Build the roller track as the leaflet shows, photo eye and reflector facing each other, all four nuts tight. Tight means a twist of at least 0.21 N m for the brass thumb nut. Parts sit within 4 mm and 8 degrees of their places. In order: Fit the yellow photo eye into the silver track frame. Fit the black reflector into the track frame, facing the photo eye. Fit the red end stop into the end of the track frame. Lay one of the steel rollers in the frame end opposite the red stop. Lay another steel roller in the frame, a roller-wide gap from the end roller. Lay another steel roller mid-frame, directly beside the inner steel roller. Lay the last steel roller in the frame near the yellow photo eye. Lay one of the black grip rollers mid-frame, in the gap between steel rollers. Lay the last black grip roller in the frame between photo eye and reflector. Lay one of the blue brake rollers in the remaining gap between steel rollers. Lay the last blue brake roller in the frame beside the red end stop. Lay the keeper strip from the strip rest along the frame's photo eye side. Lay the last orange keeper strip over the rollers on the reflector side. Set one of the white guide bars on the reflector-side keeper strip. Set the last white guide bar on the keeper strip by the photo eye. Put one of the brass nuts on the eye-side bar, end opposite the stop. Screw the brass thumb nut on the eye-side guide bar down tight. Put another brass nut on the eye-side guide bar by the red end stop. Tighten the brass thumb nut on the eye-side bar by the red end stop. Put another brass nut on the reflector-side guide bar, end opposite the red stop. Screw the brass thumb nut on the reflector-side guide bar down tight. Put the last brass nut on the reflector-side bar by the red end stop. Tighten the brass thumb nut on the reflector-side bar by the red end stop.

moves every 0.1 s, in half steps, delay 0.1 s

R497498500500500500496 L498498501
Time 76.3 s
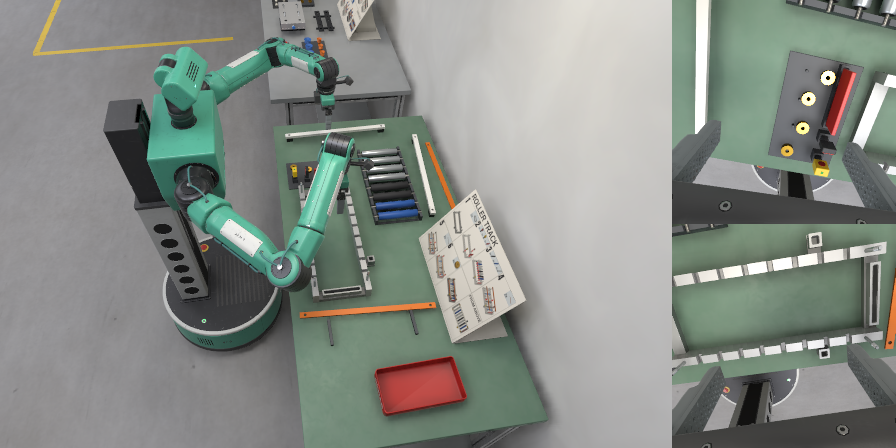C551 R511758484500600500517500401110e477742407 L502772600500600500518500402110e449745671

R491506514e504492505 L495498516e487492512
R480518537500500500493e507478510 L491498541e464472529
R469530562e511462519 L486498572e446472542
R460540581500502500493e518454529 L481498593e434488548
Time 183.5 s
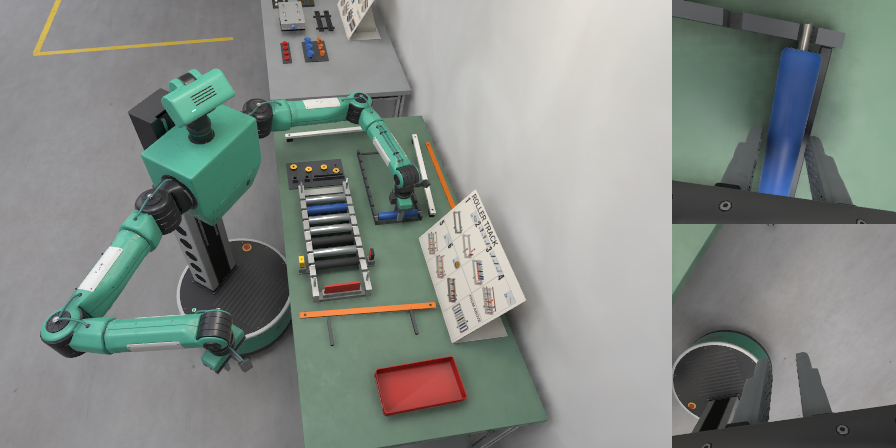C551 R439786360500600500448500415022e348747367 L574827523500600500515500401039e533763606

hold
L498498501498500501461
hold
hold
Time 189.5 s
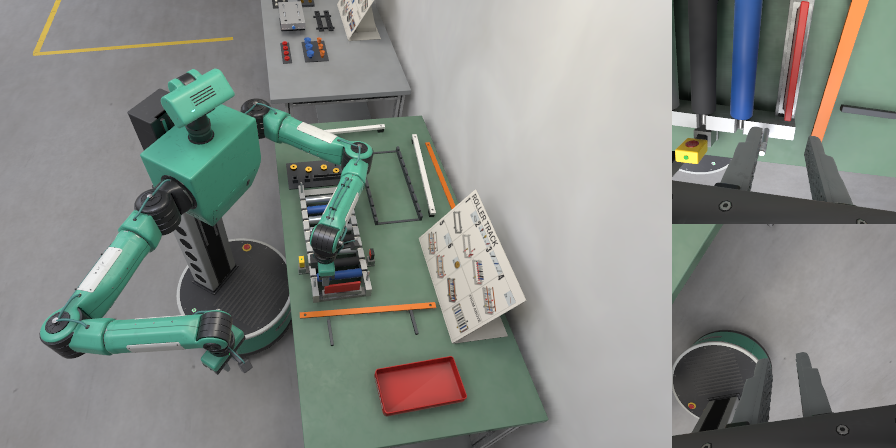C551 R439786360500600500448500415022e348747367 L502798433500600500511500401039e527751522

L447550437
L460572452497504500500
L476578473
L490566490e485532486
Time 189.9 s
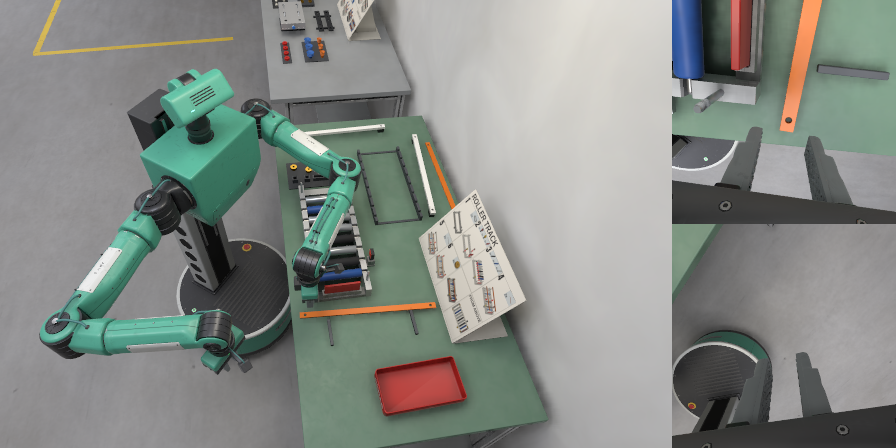C551 R439786360500600500448500415022e348747367 L491808419500600501507501400039e517756508

L497542500
L500518503
hold
L500498503500500500500
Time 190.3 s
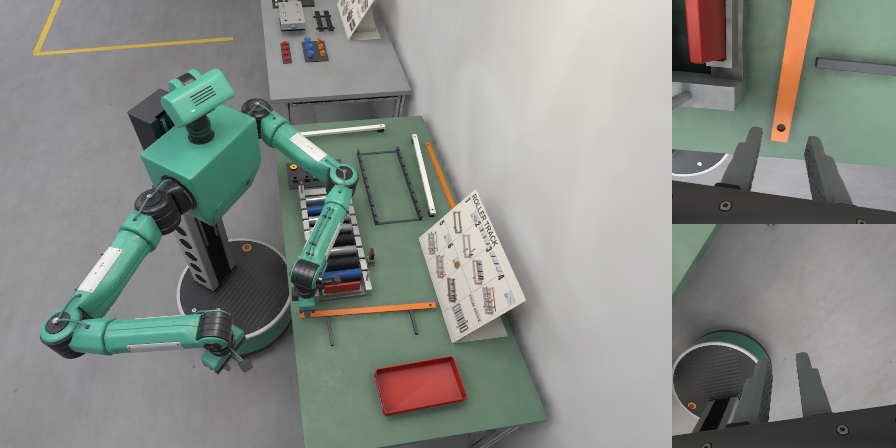C551 R439786360500600500448500415022e348747367 L489818417500600500507500400039e515761506

hold
L512498503
L535500504
L563502509
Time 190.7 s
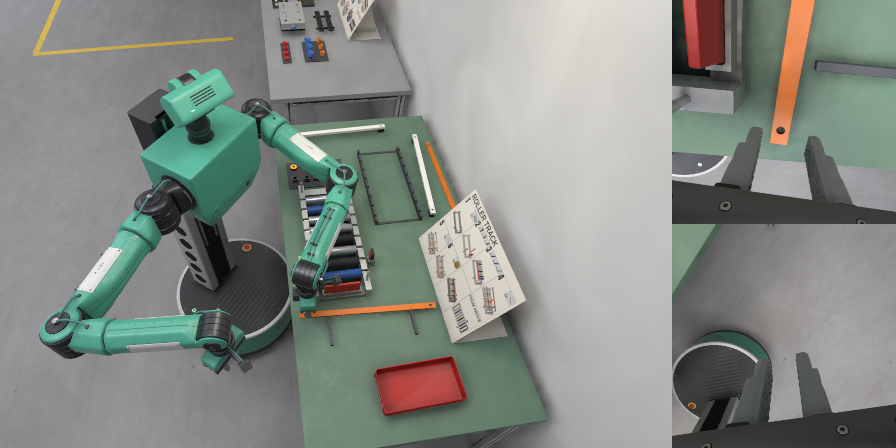C551 R439786360500600500448500415022e348747367 L493818417500600500507500400039e516761507

L584502511
L597502511
L600504509500498500500e511492512
L600504509e507492507
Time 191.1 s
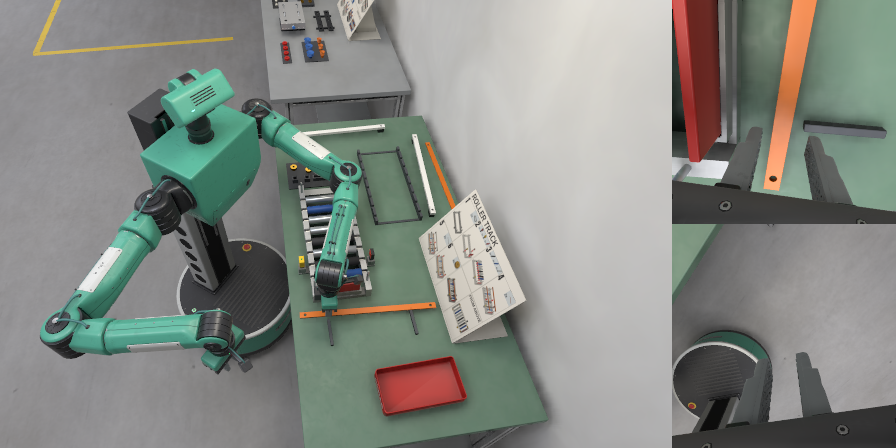C551 R439786360500600500448500415022e348747367 L512819419499600500507500400039e519761512

L600502509
L599504510
L600506512499498498500
L581518510
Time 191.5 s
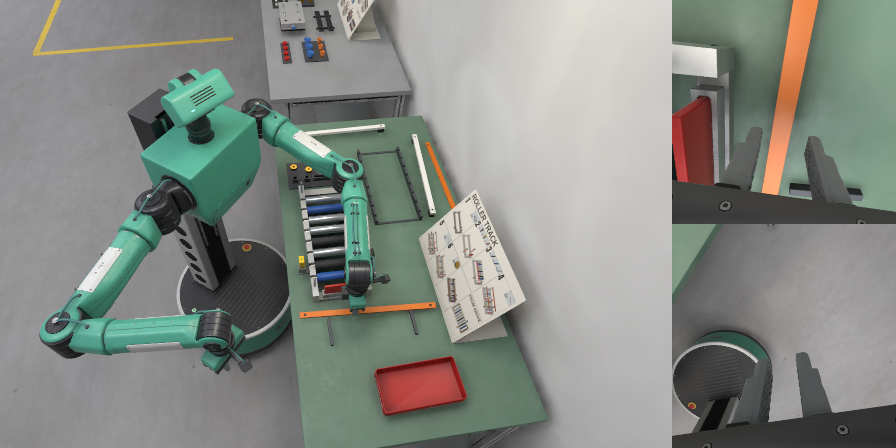C551 R439786360500600500448500415022e348747367 L533821421500600500508500400039e520761513

L552536507
L525544504
L510538503
L501524502
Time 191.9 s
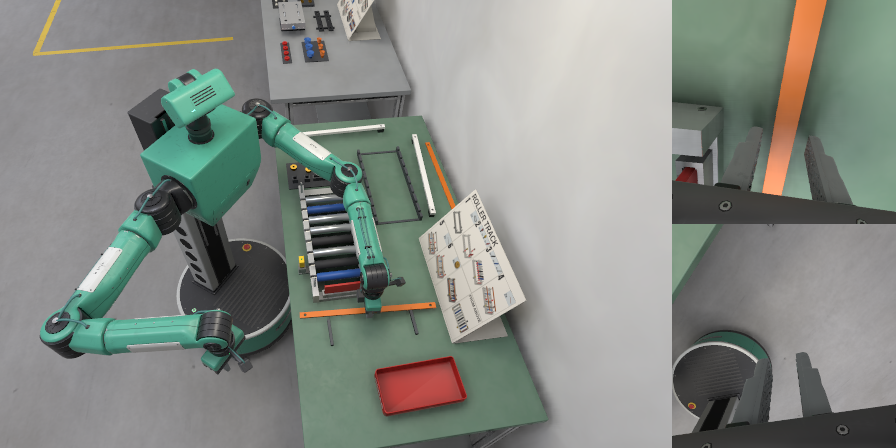C551 R439786360500600500448500415022e348747367 L541828421500600500508500400039e519764512

L498510504
hold
hold
L500498503500500500461
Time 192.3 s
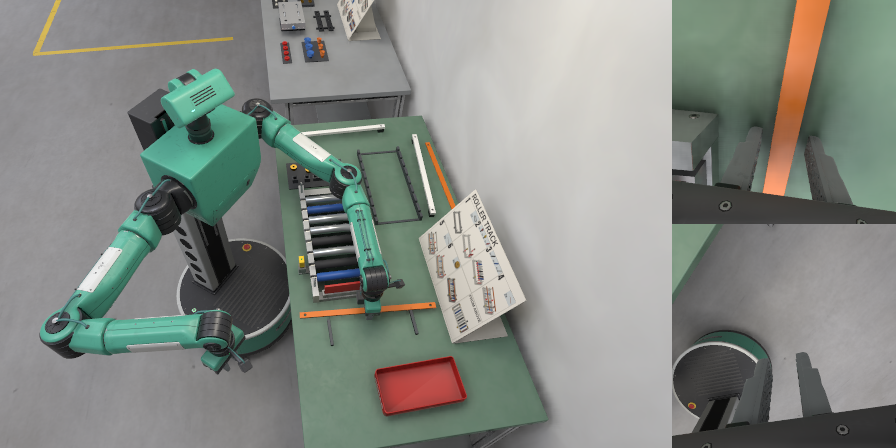C551 R439786360500600500448500415022e348747367 L540830422500600500508500400039e519766512

hold
hold
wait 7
L498496504
hold
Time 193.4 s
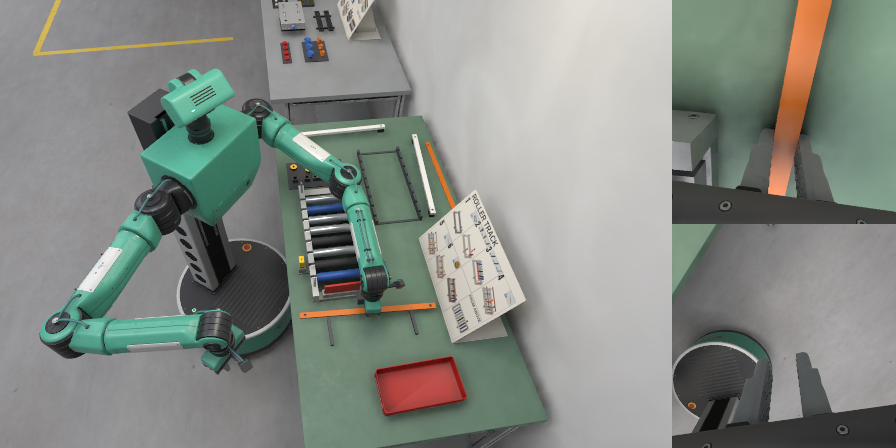C551 R439786360500600500448500415022e348747367 L541830421500600500508500400019e519766512

hold
L500496503
hold
L500494503
L498478504
L498458504e503472498
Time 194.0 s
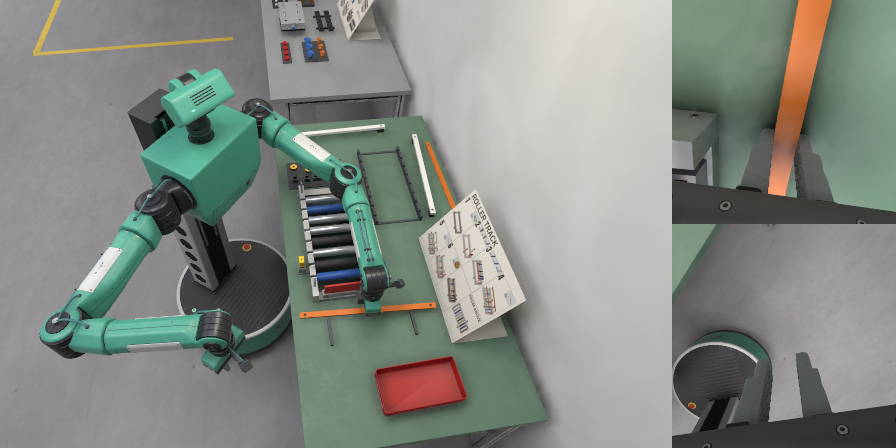C551 R439786360500600500448500415022e348747367 L541830422500600500508500400019e519765512

L498434504e505462496
L497416507500502500500e506460498
L492402513500506500500e511452509
L486398525500512500500
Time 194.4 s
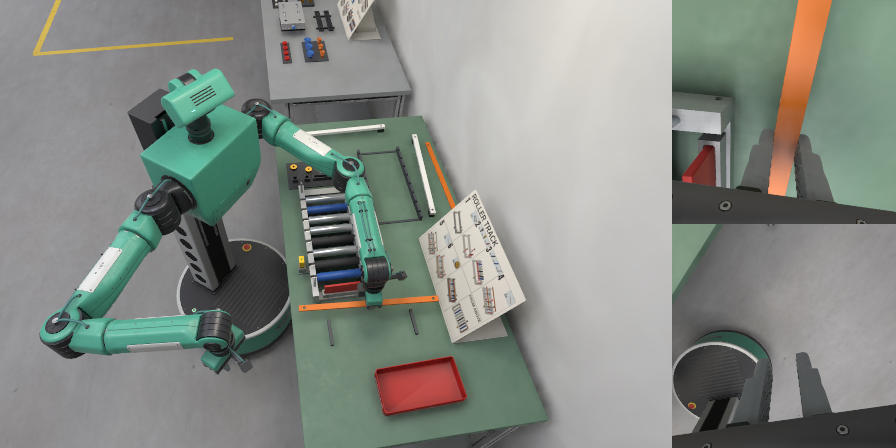C551 R439786360500600500448500415022e348747367 L540813422500600500506500400019e522756514

L472404543500520500500
L461416558501528502500
L456438569501536502500
L454456573501538502500
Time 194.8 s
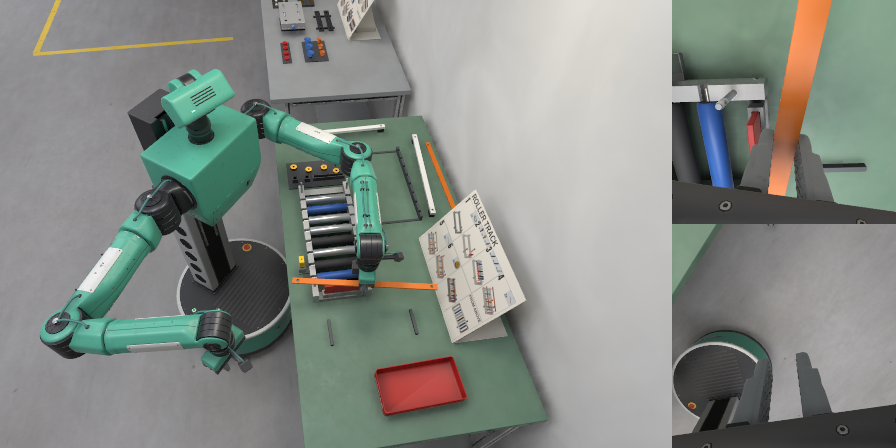C551 R439786360500600500448500415022e348747367 L533796432501600500487500401019e529748525

L452474574501538502500
L451482572501538502500e524494557
L450488574501540502500
L451486575501540502500
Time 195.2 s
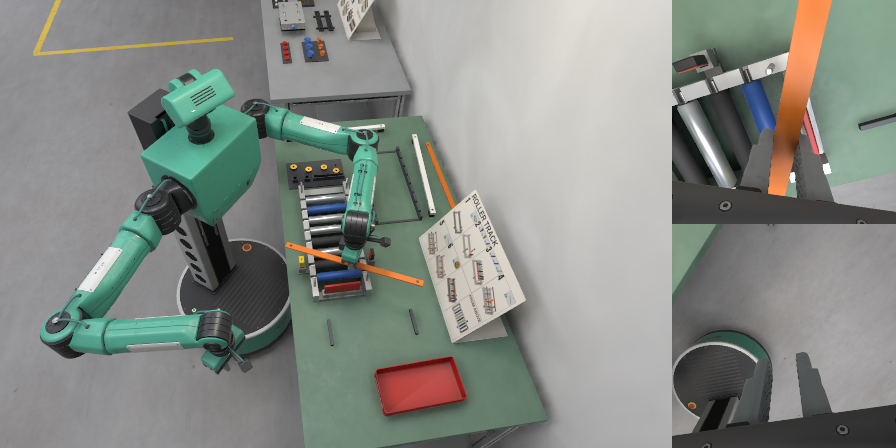C551 R439786360500600500448500415022e348747367 L523791447501600500461500408019e534747539

L451486575501538502500
L452486574501538502500
L451488572501540502500
L451488572501540502500e511496549
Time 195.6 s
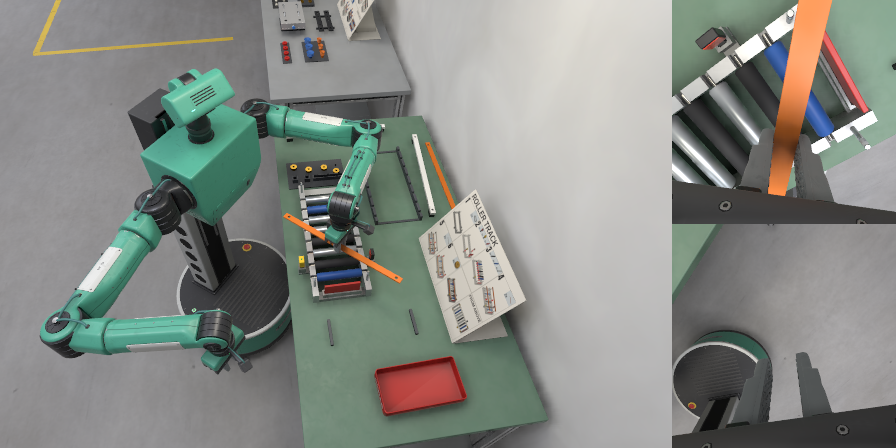C551 R439786360500600500448500415022e348747367 L513789462500600500437500423019e538747550

L450488574501538502500
L450486574501538502500
L451486572500538500500
L454488573500540500500
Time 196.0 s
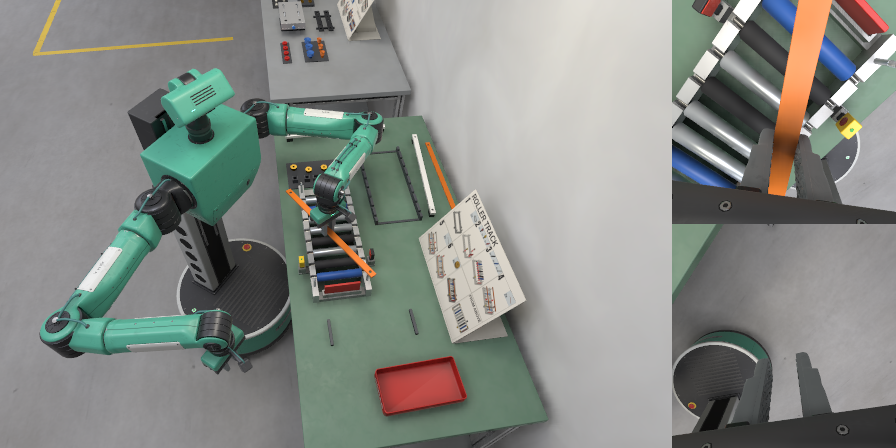C551 R439786360500600500448500415022e348747367 L504786474500600500420500440019e539746558

L454494570501540502500
L457504563501538502500
L466522552501538502500
L474540539501538502500
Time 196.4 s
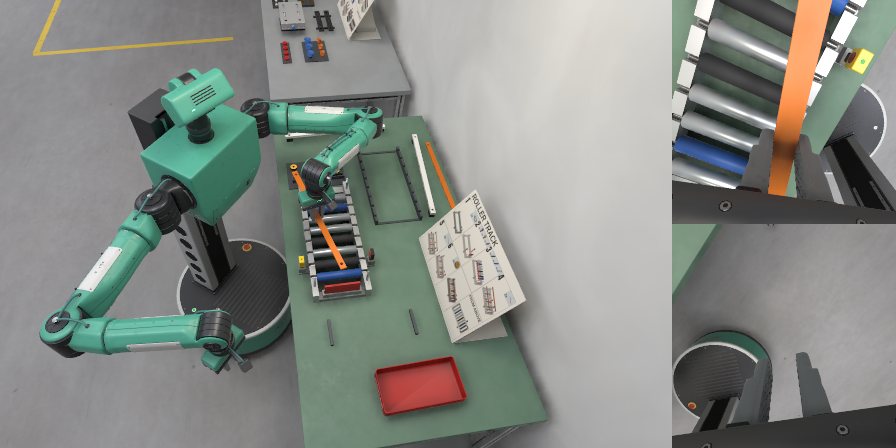C551 R439786360500600500448500415022e348747367 L494787488500600500405500468019e540748568

L483548525501532502500
L492542513500522500500
L497526507500512500500
hold
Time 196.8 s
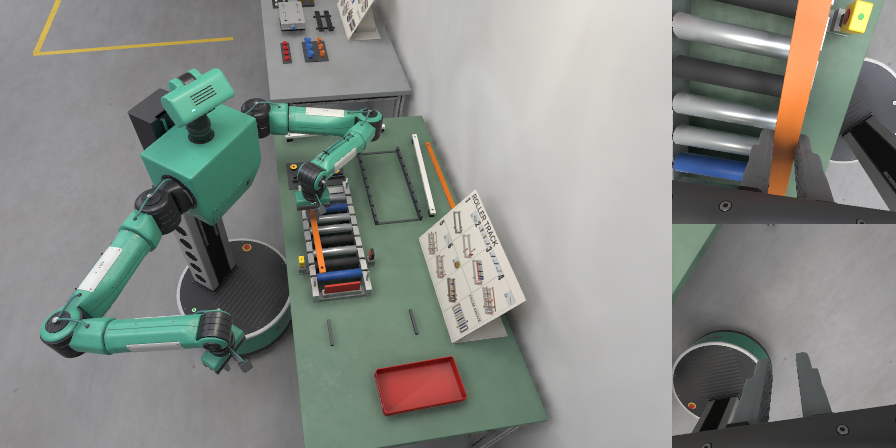C551 R439786360500600500448500415022e348747367 L492795491500600500401500484019e540753570

hold
hold
L482510499
L468520496499500498500
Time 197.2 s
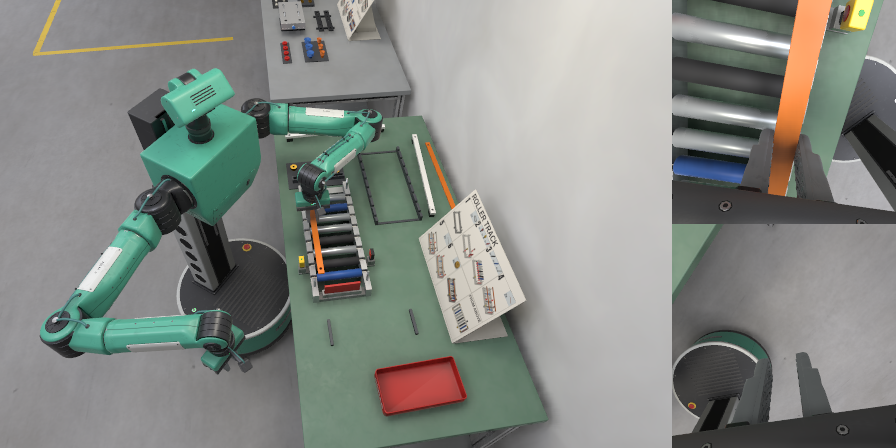C551 R439786360500600500448500415022e348747367 L492796491500600500401500485019e540754570

L470526497
L484524502
L495524504
L500520503e501508504
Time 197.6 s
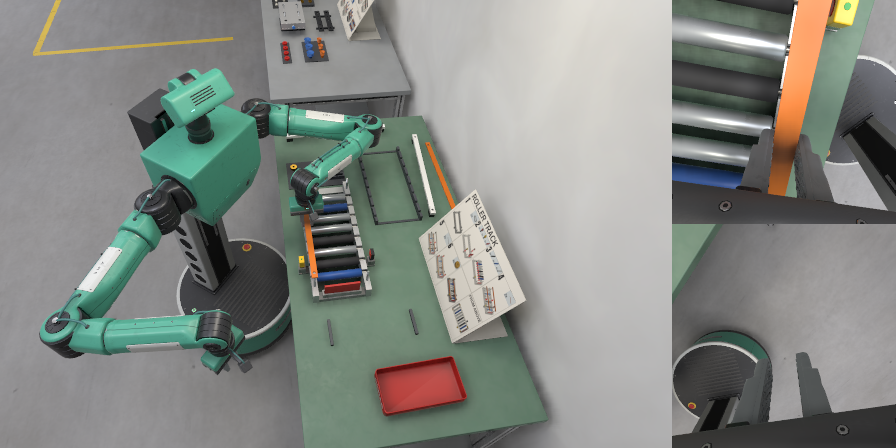C551 R439786360500600500448500415022e348747367 L487801491500600500401500485019e539757566

L500520503e501506504
L500518503
L500510503
hold
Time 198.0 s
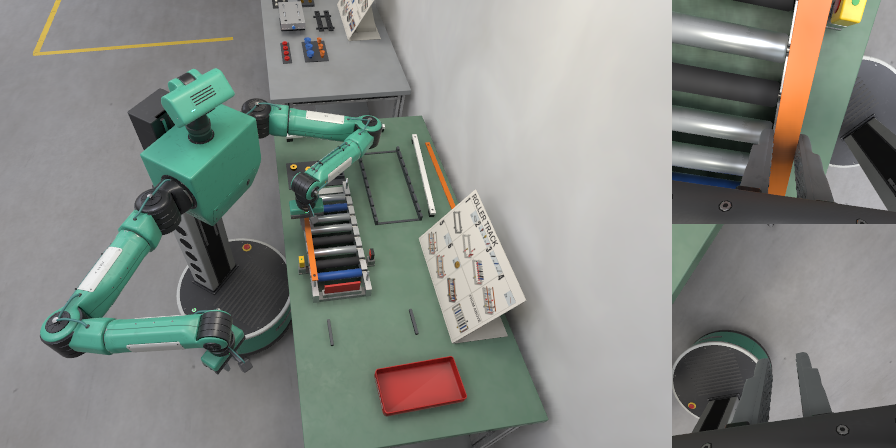C551 R439786360500600500448500415022e348747367 L487806491500600500401500485019e539759567

hold
L498518501
L498536501
L500546503
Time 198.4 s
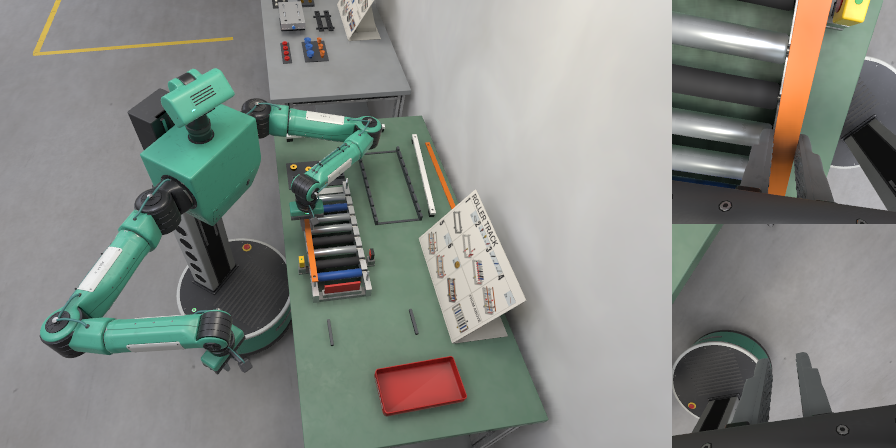C551 R439786360500600500448500415022e348747367 L487810491500600500401500485019e539761567

L500544503
L498538504
L500524503
L500510503
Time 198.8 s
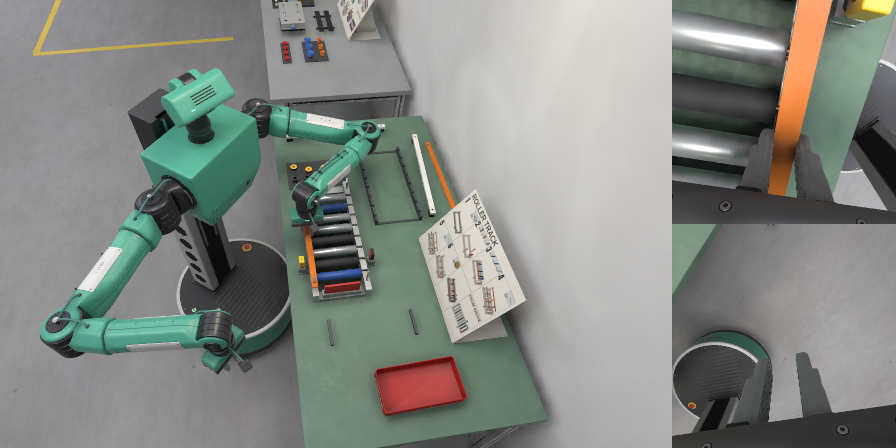C551 R439786360500600500448500415022e348747367 L487817491500600500401500485019e538765567

L500502503
hold
hold
L500498503
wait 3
L500498503500500500514
L500498503500500500510
